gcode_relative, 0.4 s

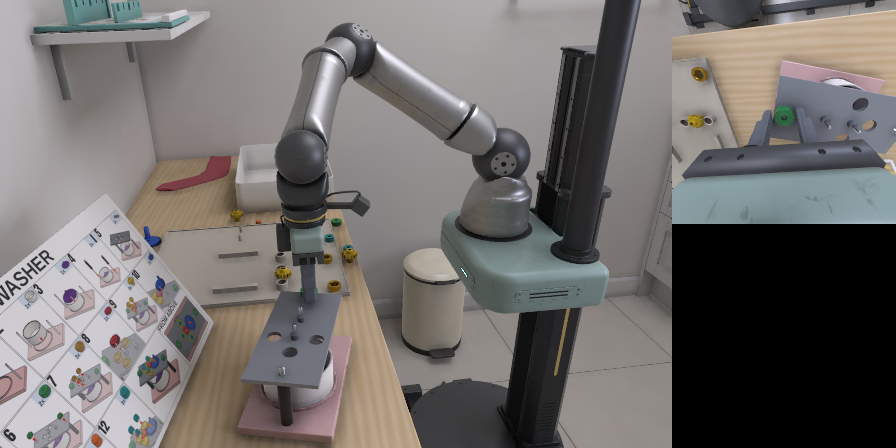R 466 272 921, 0 0 -100, -1 100 0, 34. Base. Camera 489 995 1372, -9 -90 -42, -99 11 -3

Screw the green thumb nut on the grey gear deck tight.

G91 G1 X-0.1 Y0.1 Z0.6 A0.4 B0.2 C20.1 S15.8
